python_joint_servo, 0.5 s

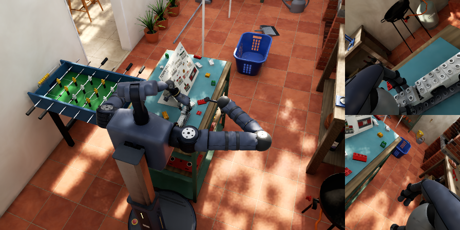R joints 93 77 -100 128 -125 63 -120, 480 -301 1114, 0 0 -100, 100 0 0, 44, tips 15 17 124, 24 77 126, 6 76 125, -10 40 66, -21 39 59. L joints 66 19 -85 69 99 -53 -54, 552 -11 949, 0 0 -100, 3 100 0, 26, tips 15 -25 124, 25 -65 125, 7 -67 125, -9 -41 58, -21 -41 52. Torso joints 838. Base. Camera -663 -514 2437, 59 29 -76, 37 -93 -7
right.servo_j([1.626, 1.338, -1.739, 2.226, -2.187, 1.100, -2.087])
right.gripper.move(0.044)
right.move_thumb(0.015, 0.017, 0.124)
right.move_index(0.024, 0.077, 0.126)
right.move_middle(0.006, 0.076, 0.125)
right.move_ring(-0.010, 0.040, 0.066)
right.move_little(-0.021, 0.039, 0.059)
left.servo_j([1.147, 0.336, -1.479, 1.196, 1.734, -0.933, -0.941])
left.gripper.move(0.026)
left.move_thumb(0.015, -0.025, 0.124)
left.move_index(0.025, -0.065, 0.125)
left.move_middle(0.007, -0.067, 0.125)
left.move_ring(-0.009, -0.041, 0.058)
left.move_little(-0.021, -0.041, 0.052)
torso.move(0.838)
base.move(0.000, 0.000, 0.000)

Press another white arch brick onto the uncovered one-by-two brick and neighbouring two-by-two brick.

right.servo_j([1.626, 1.338, -1.739, 2.226, -2.187, 1.100, -2.086])
right.move_little(-0.021, 0.039, 0.060)
left.servo_j([1.140, 0.352, -1.498, 1.252, 1.684, -0.875, -0.846])
left.gripper.move(0.011)
left.move_thumb(0.019, -0.056, 0.113)
left.move_index(0.022, -0.049, 0.119)
left.move_middle(0.006, -0.052, 0.119)
left.move_ring(-0.010, -0.044, 0.055)
left.move_little(-0.021, -0.041, 0.051)
